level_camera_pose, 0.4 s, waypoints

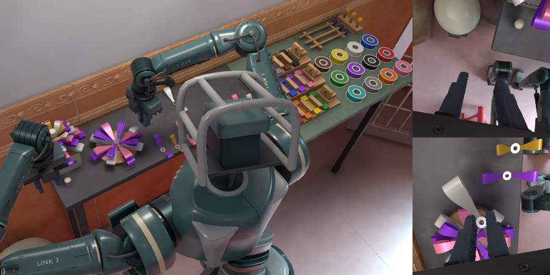R -79 1043 847, 1 100 0, 70 0 -71, 14. L -299 994 575, 0 100 1, 82 0 57, 35. Base. Camera 1943, 9 79 60, 99 -11 0
R480761462501600500570500429014 L425749394500600501582500557035 B500500500

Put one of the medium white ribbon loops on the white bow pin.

R459761454500600500528500404012 L425748394500600501582500557035
